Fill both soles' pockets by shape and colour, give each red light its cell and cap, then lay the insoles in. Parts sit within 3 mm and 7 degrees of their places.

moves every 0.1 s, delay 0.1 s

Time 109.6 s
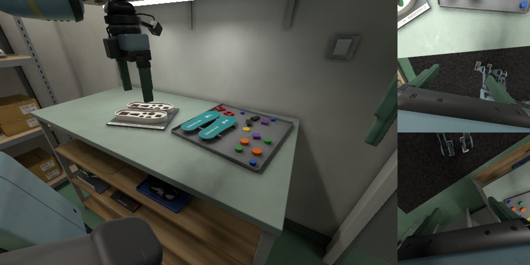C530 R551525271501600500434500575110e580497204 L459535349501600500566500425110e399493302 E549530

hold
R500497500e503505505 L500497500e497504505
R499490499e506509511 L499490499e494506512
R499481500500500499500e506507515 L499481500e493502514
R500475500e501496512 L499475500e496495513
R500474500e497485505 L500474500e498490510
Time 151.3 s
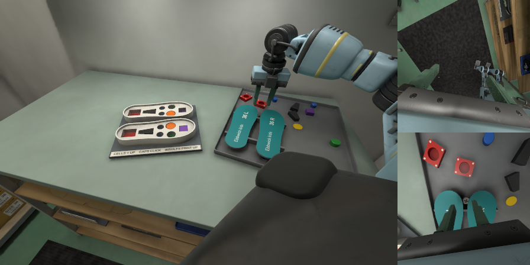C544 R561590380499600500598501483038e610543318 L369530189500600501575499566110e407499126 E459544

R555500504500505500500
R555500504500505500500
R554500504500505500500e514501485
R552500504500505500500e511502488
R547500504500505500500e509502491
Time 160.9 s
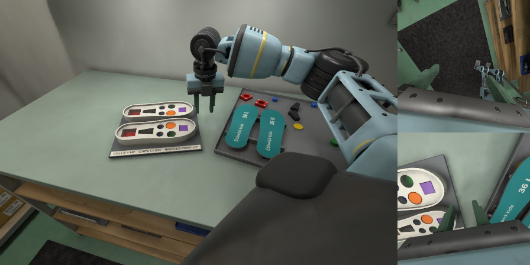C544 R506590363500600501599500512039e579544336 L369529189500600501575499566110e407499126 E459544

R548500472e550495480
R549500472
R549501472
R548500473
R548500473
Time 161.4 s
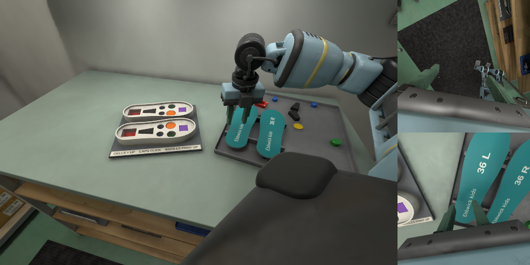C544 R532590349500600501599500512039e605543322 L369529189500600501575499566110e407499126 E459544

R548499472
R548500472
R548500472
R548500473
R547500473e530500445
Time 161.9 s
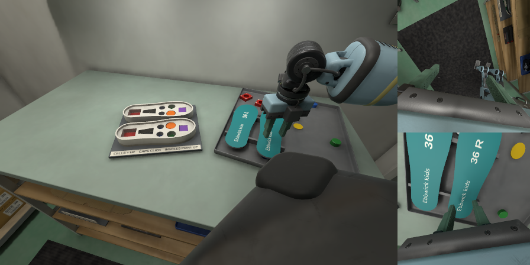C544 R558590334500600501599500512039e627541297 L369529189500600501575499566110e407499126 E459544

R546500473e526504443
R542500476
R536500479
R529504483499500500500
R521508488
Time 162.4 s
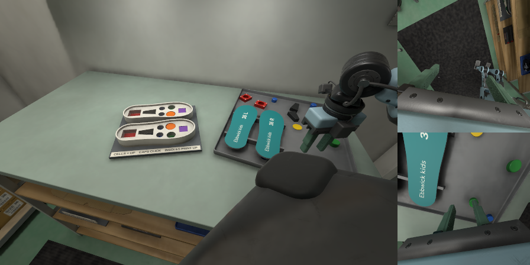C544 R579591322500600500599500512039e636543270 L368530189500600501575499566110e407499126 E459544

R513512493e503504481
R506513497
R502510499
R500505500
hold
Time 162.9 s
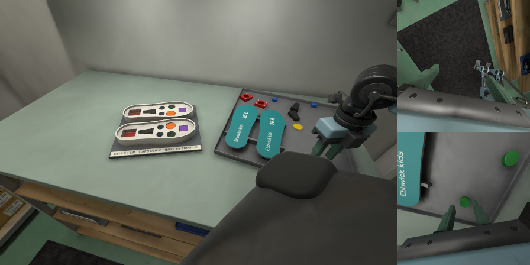C544 R583596320500600500599500512039e637544264 L369530189500600501575500566110e407499126 E459544

hold
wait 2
R501506499
R501511498
R501513499
R500511500
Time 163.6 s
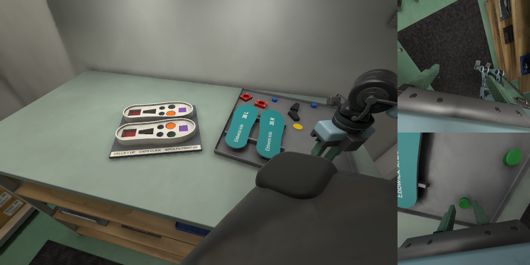C544 R583599320500600500599500512039e637543264 L369530189500600501575500566110e407499126 E459544

R500508500
R500504500
R500502500
hold
hold
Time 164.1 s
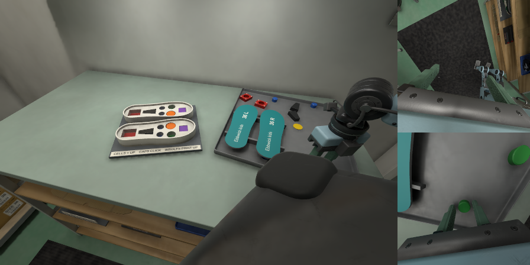C544 R584602320500600500599500512039e637543264 L369530189500600501575500566110e407499126 E459544

R500500500500501500482
hold
R500500500500500500500
hold
R500499500
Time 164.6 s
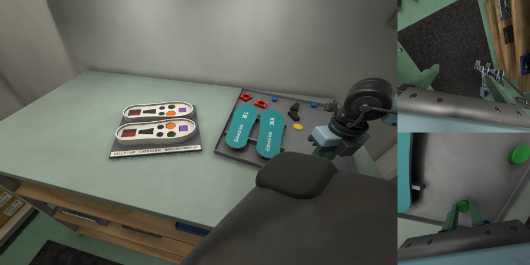C544 R584602320500600500599500511026e637543264 L369530189500600501575500566110e407499126 E459544

R500494500e501504498
R499487500
R498479501
R494475501
R485475503
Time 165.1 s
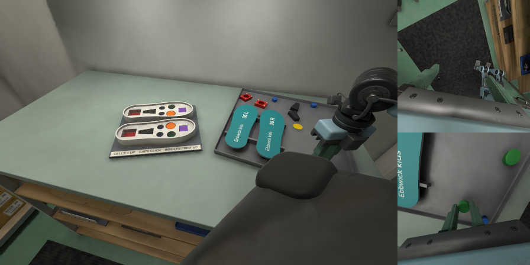C544 R582594320500600500599500511026e637543265 L369530189500600501575500566110e407499126 E459544

R475479506e495500531
R463488509e491500544
R455495511e485500554
R450499512
R448500513
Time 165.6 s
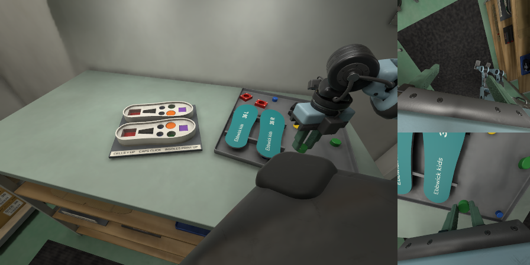C544 R562588325500600500599500511026e630542289 L369530189500600501575500566110e407499126 E459544

R447501512500500500500
R447500513
R447500513
R447500512
R447500512
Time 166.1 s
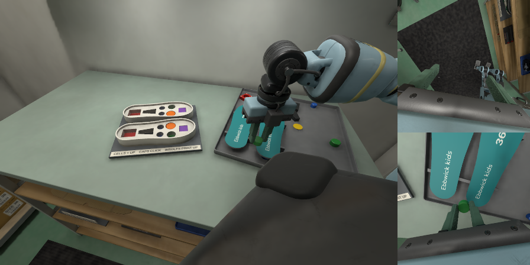C544 R533588331500600500599500511026e609543318 L369530189500600501575500566110e407499126 E459544

R447500513
R447500513501500500500e448500532
R447500512
R448499512
R448500512
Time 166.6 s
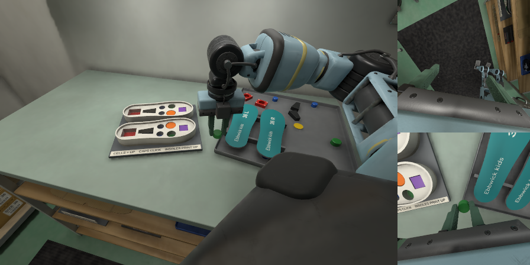C544 R505587337500600500599500511026e581543335 L369529189500600501575500566110e407499126 E459544

R448501513
R450500512
R456500510
R463500509
R473500507
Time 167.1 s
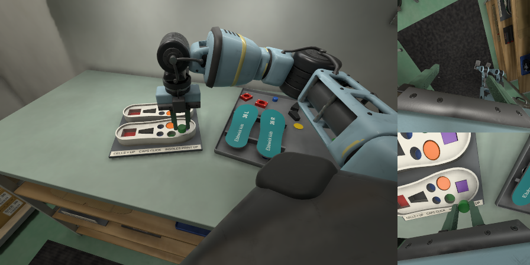C544 R480588343500600500599500511026e556544339 L369529189500600501575500566110e407499126 E459544

R481500505
R490503503
R496506502
R499509500
R500510500
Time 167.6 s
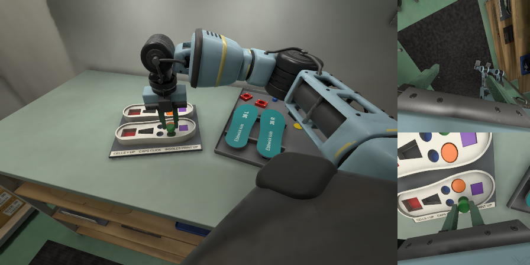C544 R474590344500600500599500511026e551545339 L369529189500600501575500566110e407499126 E459544

R500507500
hold
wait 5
R500501500
R500504500
R500506500
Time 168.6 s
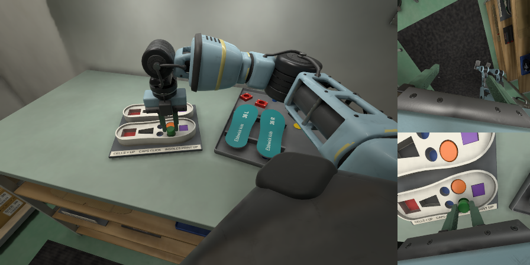C544 R474592344500600500599500511026e551546339 L369529189500600501575500566110e407499126 E459544

R500505500
R500505500
R500505500
R500505500e499497500
R500505500e499497500
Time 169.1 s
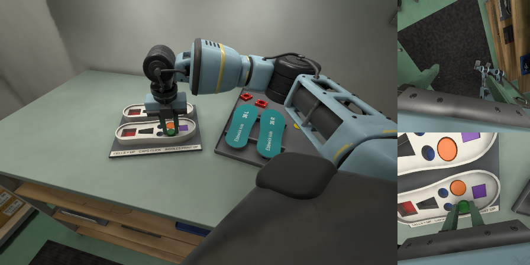C544 R474595344500600500599500511026e551547339 L369529189500600501575500566110e407499126 E459544

R500504500e499500500
hold
hold
R500500500500500500510
R500500500500500500506
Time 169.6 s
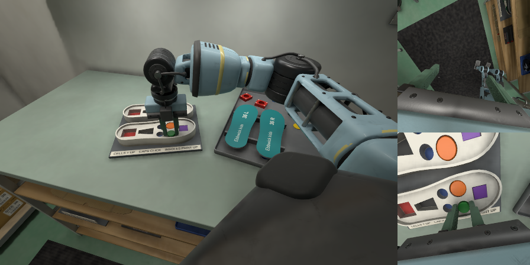C544 R474596344500600500599500511035e551547339 L369530189500600501575500566110e407499126 E459544

hold
R500495500
R501490500500500500507
R505485500500499500500
R511485500
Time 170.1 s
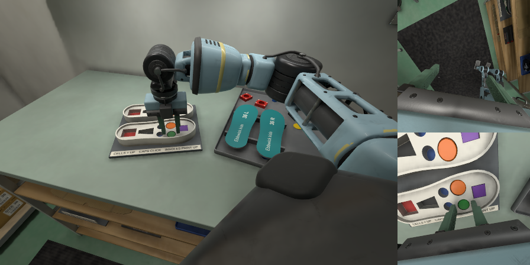C544 R475593344500600500599500512039e552545339 L369529189500600501575500566110e407499126 E459544

R521490500500498500500
R532496499500496500500
R543499499500495500500
R550500499499495500500
R553501498499494500500
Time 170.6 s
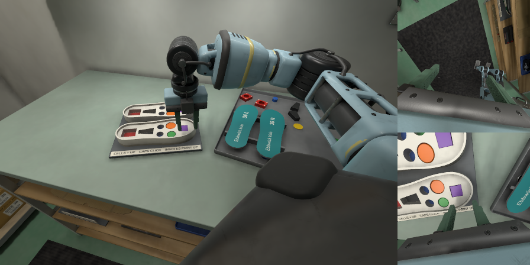C544 R493590344500600500598500519039e570545338 L369529189500600501575499566110e407499126 E459544

R553501498500494499500
R553500498500494499500
R553499498499494500500
R554500498499494500500
R554500499500494500500
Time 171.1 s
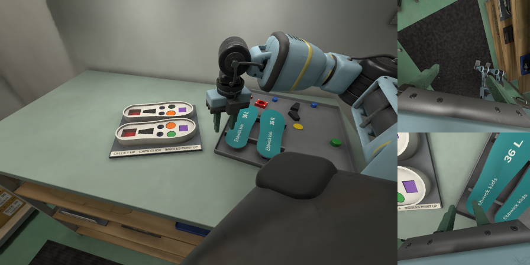C544 R522590343500600500595500530039e598544327 L369529189500600501575499566110e407499126 E459544

R553500499500494500500
R553500498500494500500
R553500498500494500500
R553500499500494500500
R553500499500494500500e530497460
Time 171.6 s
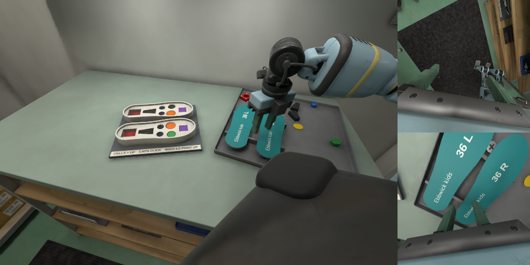C544 R551590343500600500591500540039e620541307 L369529189500600501575499566110e407499126 E459544

R553500499500494500500e527500459
R553500499500495500500e523499459
R553500498500495500500e520499459
R553500498500494499500e517500461
R553499499500494500500e513500465
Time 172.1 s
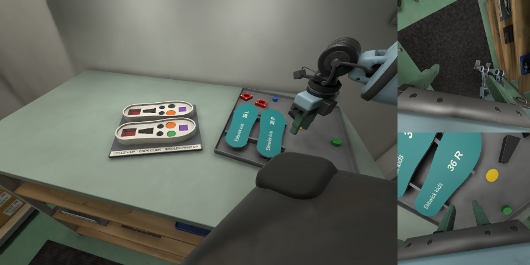C544 R580590342500600500587500550039e632541285 L369529189500600501575499566110e407499126 E459544

R552500499500494500500e510499468
R550500499500494500500e507500473
R543501499500495499500
R535501499500496499500
R526507500500497500500
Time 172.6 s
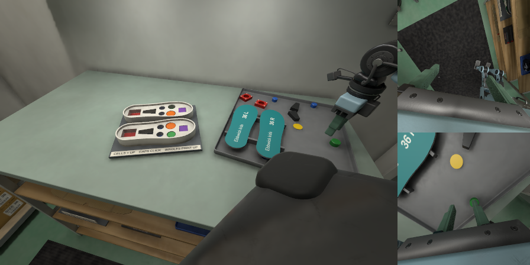C544 R604590342500600500582500558039e636541271 L369530189500600501575499566110e407499126 E459544

R518512500500498500500
R509514500
R503512500
R501507500
hold
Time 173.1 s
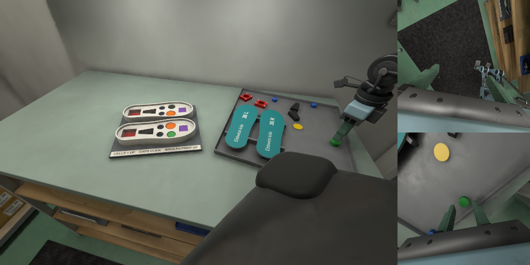C544 R610596342500600500580500559039e636541269 L369530189500600501575500566110e407499126 E459544

hold
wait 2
R499506499e500504500
R499511499e500505500
R500512499
R500510500
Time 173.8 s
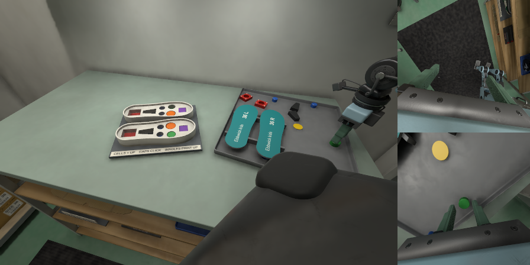C544 R609599342500600500581500559039e636542269 L369530189500600501575500566110e407499126 E459544

R500508500
R500505500
R500502500
hold
R500500500500500500483
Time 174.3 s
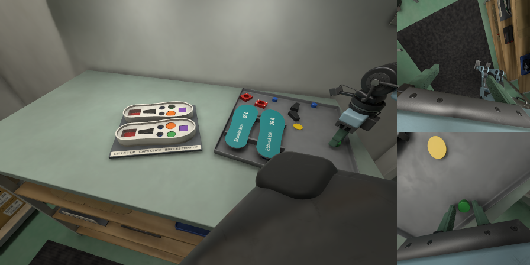C544 R609602342500600500580500559039e636542269 L369530189500600501575500566110e407499126 E459544

hold
hold
hold
R500499500
R500494500500500500495
R499487500
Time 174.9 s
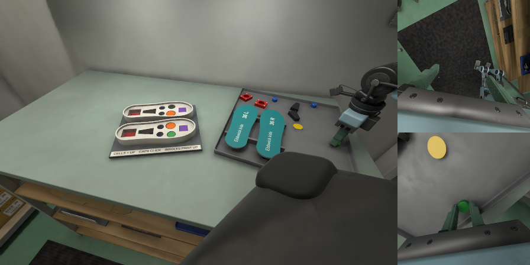C544 R609602342500600500580500559026e636542269 L369530189500600501575500566110e407499126 E459544

R498480500
R494475501e500499502
R485475505500501500500e498499511
R476478508500503500500e497500517
R465487511499504500500e494499527
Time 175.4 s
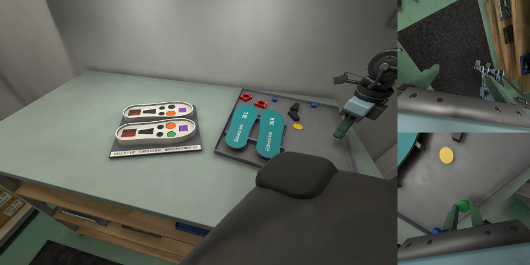C544 R605590343500600500581500558026e636541273 L369530189500600501575500566110e407499126 E459544

R456495514500505500500e492499532
R451500515500505500500e488500538
R449500516500505500500e486501539
R448500516500505500500e481502543
R448500516500506500500
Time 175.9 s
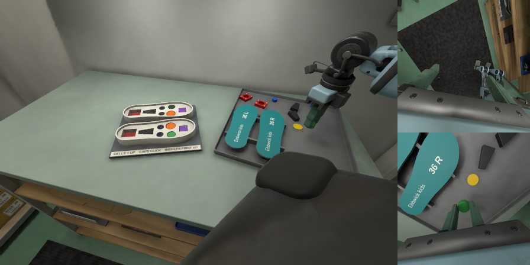C544 R580588350500600500586500551026e628541293 L369530189500600501575500566110e407499126 E459544

R449500516500506500500
R449500516500506500500
R449500516500505500500
R449500516500505500500
R448500515501506500500
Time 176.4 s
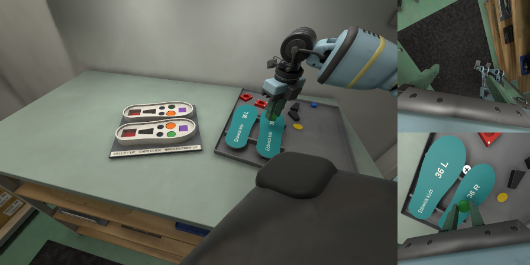C544 R552588359500600499591500541026e612543316 L369530189500600501575500566110e407499126 E459544

R448500516501506500500
R449500516500505500500
R449500516500505500500e456500528
R448500516501505500500
R448499516501506500500
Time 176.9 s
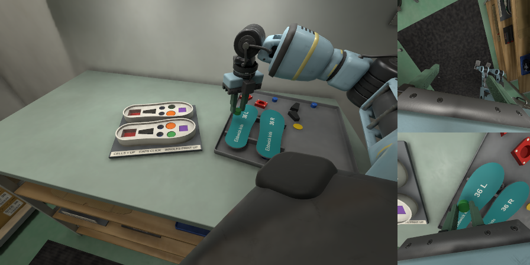C544 R524588367500600499595500532026e589544332 L369530189500600501575500566110e407499126 E459544

R449500515500506500500
R449500516501505501500
R448500517501505501500
R448500516501506500500
R449500516501506500500
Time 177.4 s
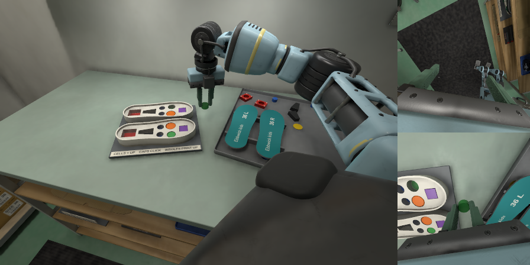C544 R496588375500600499598500521026e560545339 L369530189500600501575500566110e407499126 E459544

R451500515501505500500
R457500513501504500500
R465500512501504500500
R474499509
R482500506500502501500
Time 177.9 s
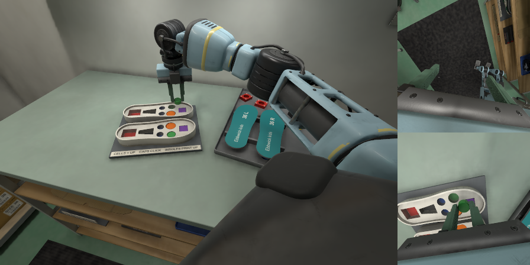C544 R473588382501600500599499513026e534543337 L369530189500600501575500566110e407499126 E459544

R490503504
R496506502
R499509501501500500500
R500510500
R501507500
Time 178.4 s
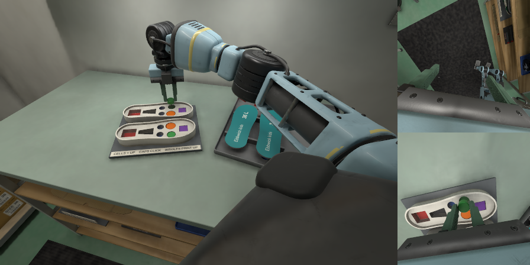C544 R469591383500600500599500511026e531544336 L369530189500600501575500566110e407499126 E459544

hold
hold
hold
R500501500
R500503500
R501504500
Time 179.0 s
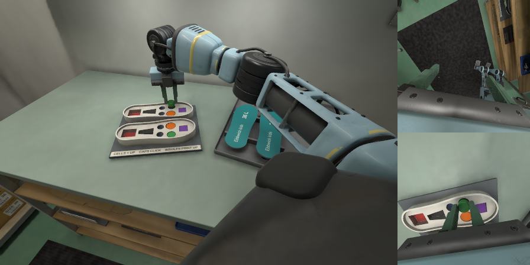C544 R469593383500600500599500511026e531545336 L369530189500600501575500566110e407499126 E459544

R501505499
R501505499
R500505500
R500505501
R500505500
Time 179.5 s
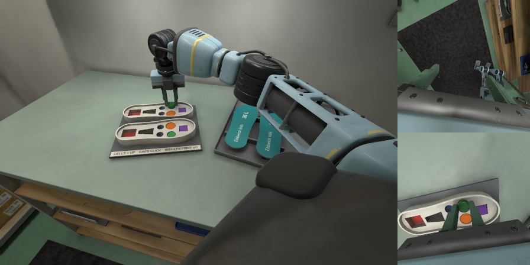C544 R470595383500600500599500511026e532546336 L369530189500600501575500566110e407499126 E459544

R500505500
R500505500
R500504500
hold
hold
R500500500
